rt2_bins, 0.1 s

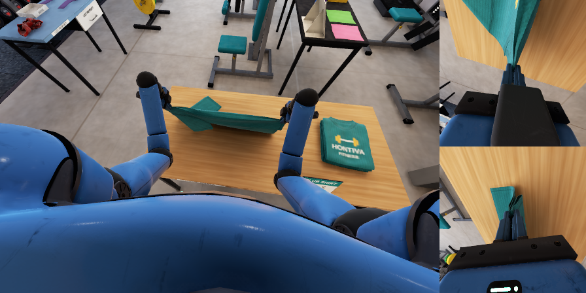R 595 -254 250, 26 0 -96, -96 0 -26, 8. L 594 372 250, 26 0 -97, -97 0 -26, 5. Base. Camera 92 9 885, 43 6 -90, 15 -99 0

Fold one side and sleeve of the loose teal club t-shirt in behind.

0 129 128 129 128 128 128 233 129 128 129 127 127 128 255 128 128 128
